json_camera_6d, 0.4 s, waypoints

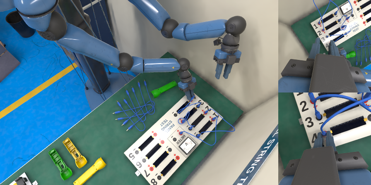R 311 29 1050, 33 81 49, -84 48 -23, 12. L 388 -80 812, 3 83 56, -100 4 -1, 27. Base. Camera 1011, -1 -44 -90
{"right": {"position": [0.311, 0.029, 1.050], "rotation": [0.427, 0.337, -0.839, -0.843, 0.485, -0.234], "gripper": 0.012}, "left": {"position": [0.388, -0.080, 0.812], "rotation": [0.035, 0.561, -0.827, -0.999, 0.041, -0.014], "gripper": 0.027}, "base": [0.000, 0.000, 0.000]}

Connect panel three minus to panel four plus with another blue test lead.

{"right": {"position": [0.310, 0.034, 1.058], "rotation": [0.438, 0.355, -0.826, -0.843, 0.483, -0.239], "gripper": 0.000}, "left": {"position": [0.391, -0.079, 0.813], "rotation": [0.036, 0.562, -0.827, -0.999, 0.040, -0.016], "gripper": 0.027}, "base": [0.000, 0.000, 0.000]}
